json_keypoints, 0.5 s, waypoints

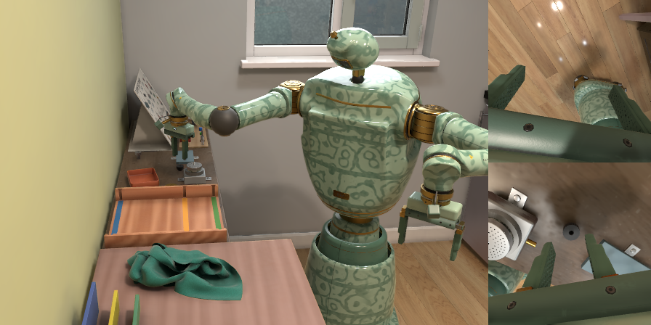R 318 -587 67, -1 -1 -100, -3 -100 1, 40. L 538 390 140, 0 0 -100, 0 -100 0, 110. Camera 1647 638 779, -76 -53 -38, -58 81 2
{"right": {"points": [318.3, -586.7, 186.9, 318.6, -557.4, 66.7, 316.6, -617.4, 67.1]}, "left": {"points": [537.7, 389.6, 259.5, 537.6, 324.6, 139.5, 537.6, 454.6, 139.5]}}

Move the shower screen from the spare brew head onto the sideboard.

{"right": {"points": [344.2, -510.1, 214.7, 348.3, -464.1, 94.5, 338.2, -556.7, 94.8]}, "left": {"points": [537.8, 389.9, 259.2, 537.8, 324.9, 139.3, 537.6, 454.9, 139.2]}}
